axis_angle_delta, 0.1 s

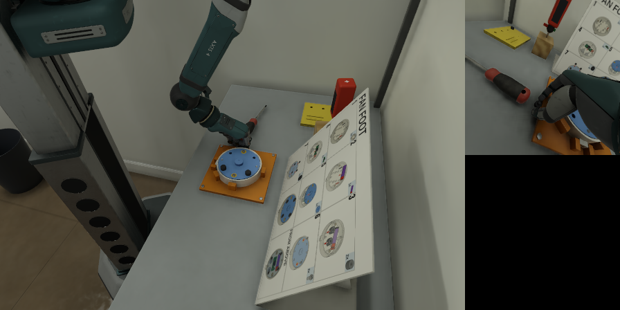R 371 -69 15, 16 18 -97, 82 -57 3, 10, tips 15 29 124, 15 64 125, 6 44 75. Base. Camera 248 -704 632, 11 69 -71, 98 -21 -5

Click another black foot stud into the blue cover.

position: 0.0 0.0 -0.2; rotation: -0.36 0.71 -0.60 0.1; gripper: 0.3; thumb: 0.0 0.5 0.0; index: 0.0 -0.5 0.0; middle: 0.0 0.0 -0.1
base: 0.0 0.0 0.0
